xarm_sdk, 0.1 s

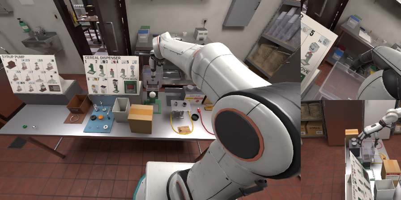R 668 163 371, 17 8 -98, 99 1 17, 103, tips 21 3 177, 34 128 178, 9 128 178, -15 61 79, -31 59 72. Base. Camera 21 160 778, 68 2 -73, 3 -100 0
arm.set_servo_cartesian([667.9, 163.0, 370.9, 170.3, -4.4, 91.2])
arm.set_gripper_position(643)
arm.move_thumb(21.2, 3.3, 176.8)
arm.move_index(33.7, 127.7, 178.3)
arm.move_middle(9.0, 127.6, 177.7)
arm.move_ring(-14.6, 60.8, 79.5)
arm.move_little(-31.1, 59.1, 72.3)
base.move(0.0, 0.0, 0.0)

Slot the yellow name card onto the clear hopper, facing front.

arm.set_servo_cartesian([666.7, 161.4, 385.5, 170.3, -4.5, 91.2])
arm.set_gripper_position(722)
arm.move_thumb(21.2, -1.4, 176.8)
arm.move_index(33.6, 135.0, 178.2)
arm.move_middle(9.0, 135.9, 177.6)
arm.move_ring(-14.6, 58.7, 84.6)
arm.move_little(-30.6, 57.0, 76.9)
base.move(-0.2, -0.1, 0.0)
